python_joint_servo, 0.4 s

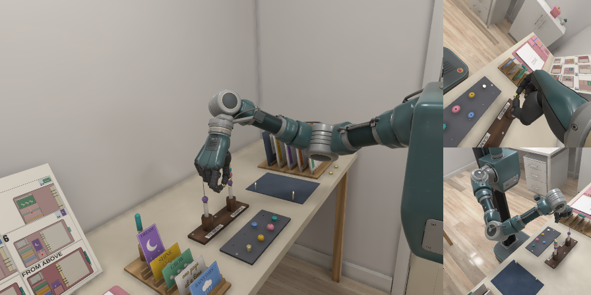R joints 62 26 -47 94 88 -97 -43, 505 -8 151, 1 -9 -100, -20 97 -9, 2, tips 17 34 106, 19 57 107, 7 45 63, -10 42 56, -22 41 51. Torso joints 610. Base. Camera 91 488 480, 60 -74 -32, -79 -61 -8
arm.servo_j([1.089, 0.448, -0.822, 1.633, 1.533, -1.687, -0.745])
arm.gripper.move(0.002)
arm.move_thumb(0.017, 0.034, 0.106)
arm.move_index(0.019, 0.057, 0.107)
arm.move_middle(0.007, 0.045, 0.063)
arm.move_ring(-0.010, 0.042, 0.056)
arm.move_little(-0.022, 0.041, 0.051)
torso.move(0.610)
base.move(0.000, 0.000, 0.000)

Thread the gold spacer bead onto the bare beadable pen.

arm.servo_j([1.199, 0.421, -0.824, 1.552, 1.434, -1.686, -0.523])
arm.gripper.move(0.000)
arm.move_thumb(0.019, 0.043, 0.101)
arm.move_index(0.020, 0.047, 0.102)
arm.move_little(-0.021, 0.041, 0.051)
